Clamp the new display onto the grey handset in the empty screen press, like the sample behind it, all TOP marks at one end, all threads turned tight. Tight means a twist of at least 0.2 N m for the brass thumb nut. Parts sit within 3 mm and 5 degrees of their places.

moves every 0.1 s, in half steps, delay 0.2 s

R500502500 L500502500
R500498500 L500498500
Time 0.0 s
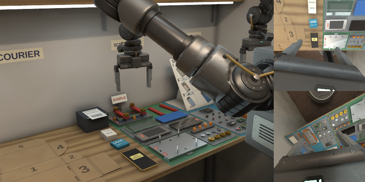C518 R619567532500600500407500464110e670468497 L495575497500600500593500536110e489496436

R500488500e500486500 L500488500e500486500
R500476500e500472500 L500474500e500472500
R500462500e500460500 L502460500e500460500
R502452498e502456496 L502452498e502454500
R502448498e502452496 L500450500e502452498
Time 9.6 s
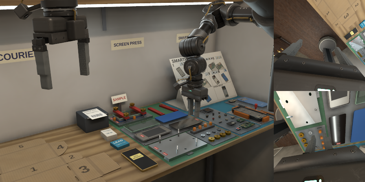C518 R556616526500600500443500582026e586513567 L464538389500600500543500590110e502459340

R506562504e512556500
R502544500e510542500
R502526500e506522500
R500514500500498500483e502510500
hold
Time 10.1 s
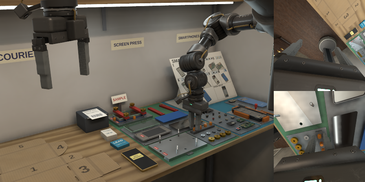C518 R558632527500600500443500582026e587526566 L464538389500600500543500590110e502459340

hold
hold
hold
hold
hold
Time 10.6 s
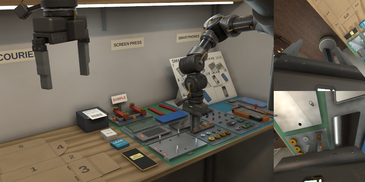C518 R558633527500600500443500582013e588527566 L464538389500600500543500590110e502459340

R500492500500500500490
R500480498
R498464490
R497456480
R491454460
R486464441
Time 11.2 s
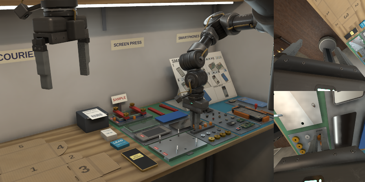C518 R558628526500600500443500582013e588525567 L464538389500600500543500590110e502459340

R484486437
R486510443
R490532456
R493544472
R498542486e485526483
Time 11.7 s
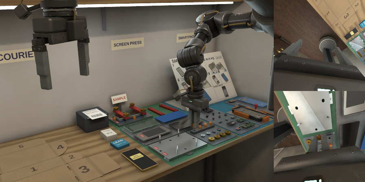C518 R555623512500600500442500582013e577522561 L464538389500600500543500590110e502459340

R500530496
R500516500
R500508500
R500504500
hold
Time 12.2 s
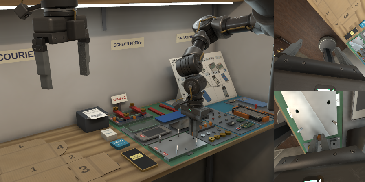C518 R554630510500600500443500582013e574528557 L464538389500600500543500590110e502459340

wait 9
R500504500
R500506500
R502508498
R502510500
R500512500
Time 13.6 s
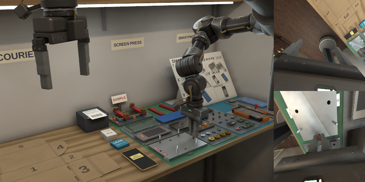C518 R554631510500600500443500582013e574528557 L464538389500600500543500590110e502459340

R500512500
R500512500
R500512500
R500510500
hold
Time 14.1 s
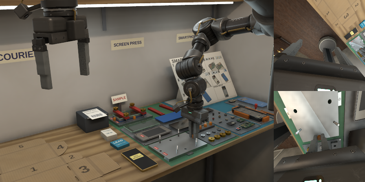C518 R554633510500600500443500582013e574530557 L464538389500600500543500590110e502459340

R500504500
hold
hold
hold
R500504500500500500510
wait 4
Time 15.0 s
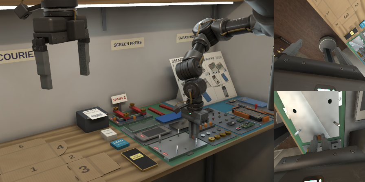C518 R554634510500600500443500582014e574531557 L464538389500600500543500590110e502459340

hold
R500498500
R500488500
R500470500500500500503
R502446502
R511444522
R528462555
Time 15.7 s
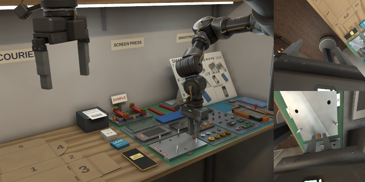C518 R554631510500600500443500582023e574529557 L464538389500600500543500590110e502459340

R541486580
R543502588
R537508575e573488539
R528510555
R515506533
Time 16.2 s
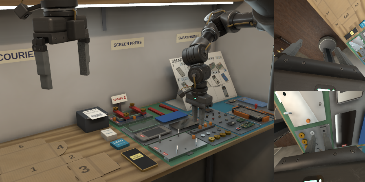C518 R562623525500600500443500582026e588521567 L464538389500600500543500590110e502459340

R508504514
R504502506
hold
hold
hold
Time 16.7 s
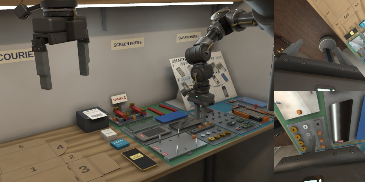C518 R565624531500600500443500582026e596520571 L464538389500600500543500590110e502459340

hold
hold
hold
R500514500
R500528500
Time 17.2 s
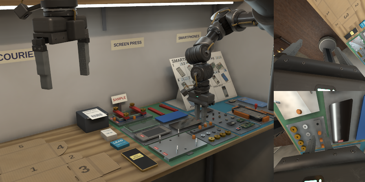C518 R565624532500600500443500582026e596520571 L464538389500600500543500590110e502459340

R500542500
R500546502
R500536500
R500520500500502502483
hold
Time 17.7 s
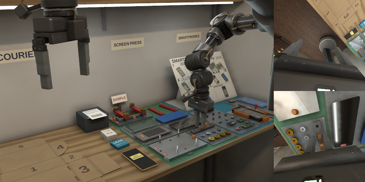C518 R565631532501600500442500582026e596525570 L464538389500600500543500590110e502459340

R502502500500500500500
hold
R500502500
hold
hold
R500502500500500500490
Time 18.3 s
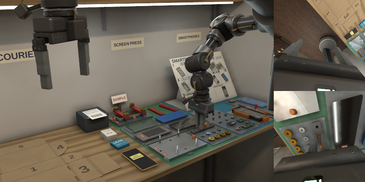C518 R565633532500600500443500582013e596527570 L464538389500600500543500590110e502459340

hold
hold
R500488500
R496474498
R482458487
R465454473
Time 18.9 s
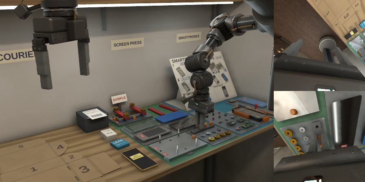C518 R565632532500600500443500582013e596526570 L464538389500600500543500590110e502459340

R443456458
R428468447e419474461
R420480443
R414488441
R412502435
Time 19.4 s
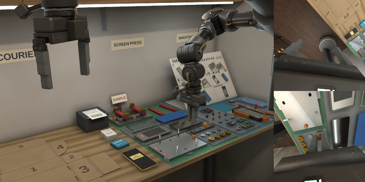C518 R553621523500600500443500582013e585520566 L464538389500600500543500590110e502459340

R414516435
R428532445500500502500
R445542462
R471544481
R488538494
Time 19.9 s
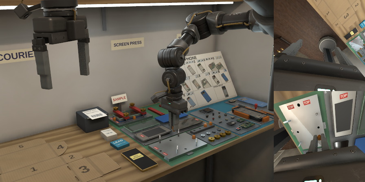C518 R532624508501600500443500582013e564522550 L464538389500600500543500590110e502459340

R500526500
hold
R502506500
hold
hold
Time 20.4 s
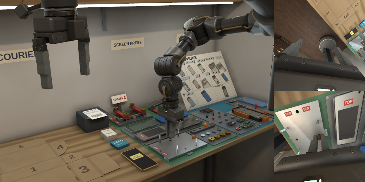C518 R530630506500600500443500582013e561527546 L464538389500600500543500590110e502459340

hold
hold
hold
R500504500
R500506500
R500510500
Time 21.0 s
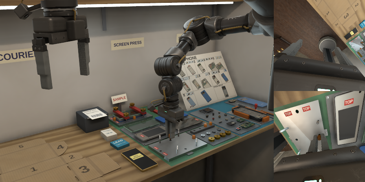C518 R530630506500600500443500582013e562528546 L464538389500600500543500590110e502459340

R500512500
R500512500
R500512500
R500512500
R500510500
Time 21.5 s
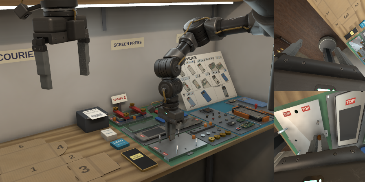C518 R530632506500600500443500582013e561529545 L464538389500600500543500590110e502459340

R500508500
hold
hold
hold
hold
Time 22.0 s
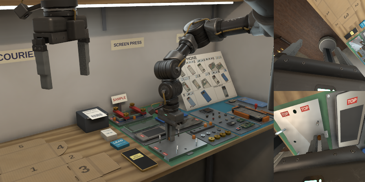C518 R530634506500600500443500582013e562530545 L464538389500600500543500590110e502459340

R502504500500500500510
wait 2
R500502500
R500496500
R500486500
R504468502500500500503
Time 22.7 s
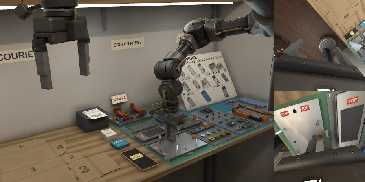C518 R530634506500600500443500582023e562530545 L464538389500600500543500590110e502459340

R510446506
R529444523e523452533
R560462544
R584484561
R596496567
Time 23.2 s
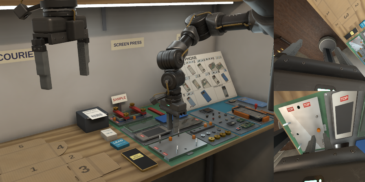C518 R534623509500600500443500582026e564523549 L464538389500600500543500590110e502459340

R596502567
R594506565
R590510565
R584510561e593494543
R574508551
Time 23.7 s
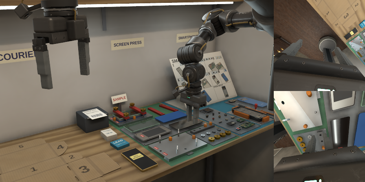C518 R557622526500600500443500582026e585520566 L464538389500600500543500590110e502459340

R555506538
R533506525
R516504513
R506502504
R502502500
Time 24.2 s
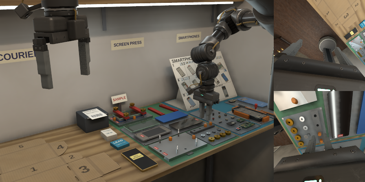C518 R571624536500600500443500582026e604520574 L464538389500600500543500590110e502459340

hold
hold
hold
hold
hold
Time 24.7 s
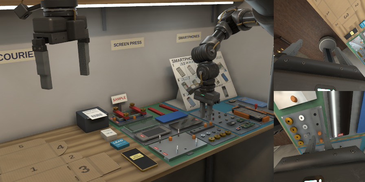C518 R572624537500600500443500582026e605520574 L464538389500600500543500590110e502459340

R500514500
R502528500
R502542502
R502546502
R502536500
R500520500500500500483
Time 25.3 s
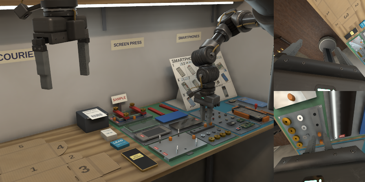C518 R572628537500600500443500582026e605523574 L464538389500600500543500590110e502459340

hold
hold
hold
hold
hold
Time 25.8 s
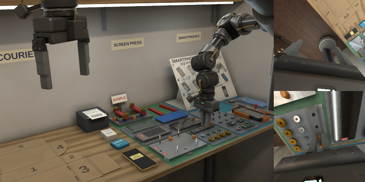C518 R572633537500600500443500582013e604526573 L464538389500600500543500590110e502459340

hold
R500488500500500500490
R498474496
R487462480
R475458457
R462462437e427480475
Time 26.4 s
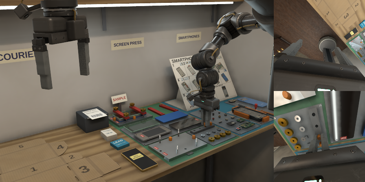C518 R572630537500600500443500582013e605524574 L464538389500600500543500590110e502459340

R455472422e407486463
R447480416e398490452
R445486410
R441490402
R438496396
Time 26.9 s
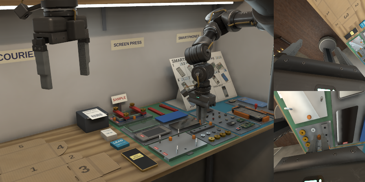C518 R564622523500600500443500582013e587520567 L464538389500600500543500590110e502459340

R438504396
R441516402
R455532420e435524424
R468542445e458530442
R483544471
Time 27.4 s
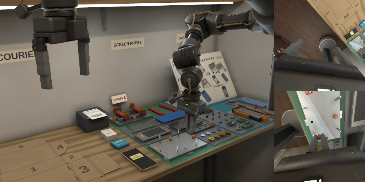C518 R547621496501600500443500582013e562523547 L464538389500600500543500590110e502459340

R494538490
R500526500
R500512502
hold
hold
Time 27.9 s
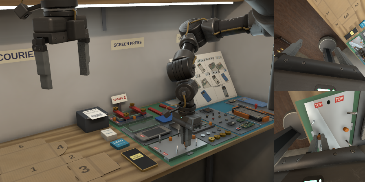C518 R543629488501600500443500582013e556530538 L464538389500600500543500590110e502459340

R500502500
hold
hold
R500504500
R500506500
R502508498
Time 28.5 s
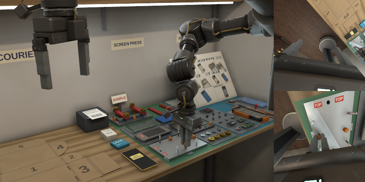C518 R543630488500600500443500582013e556530539 L464538389500600500543500590110e502459340

R502510500
R500512500
R500514500
R500514500
R500512500
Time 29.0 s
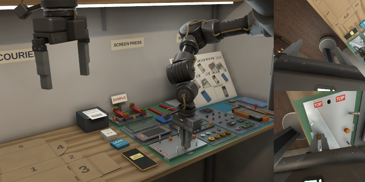C518 R543632488500600500443500582013e556531538 L464538389500600500543500590110e502459340

R500510500
hold
hold
hold
hold
hold
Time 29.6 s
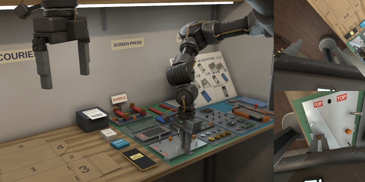C518 R543634488500600500443500582013e557533538 L464538389500600500543500590110e502459340

R500502500
hold
hold
hold
R500502500500500500510
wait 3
R500498500
R502490500
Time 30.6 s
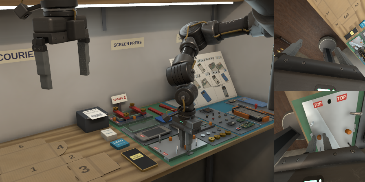C518 R543634488500600500443500582023e557533538 L464538389500600500543500590110e502459340

R504474502500500500503
R508452508
R517444527
R538458557
R557480584
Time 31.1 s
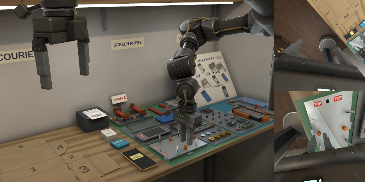C518 R544626489500600500443500582026e557529540 L464538389500600500543500590110e502459340

R565496596
R567502598e591488579
R565506594e597488575
R563506594e606492568
R565506594e614490564
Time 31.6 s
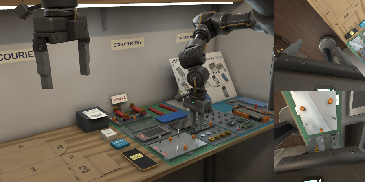C518 R558622511500600500443500582026e574523558 L464538389500600500543500590110e502459340

R565506594
R563508590
R555508580
R540506559
R527504539
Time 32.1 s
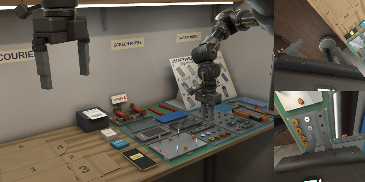C518 R574623534500600500443500582026e602520573 L464538389500600500543500590110e502459340

R513504520
R506502508
hold
hold
hold
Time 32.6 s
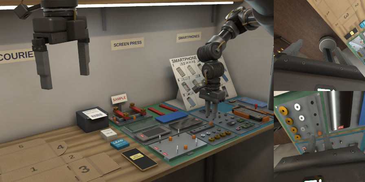C518 R579624541500600500443500582026e615520576 L464538389500600500543500590110e502459340

hold
hold
R500514500
R500528502
R502542502
R502546502e502536496
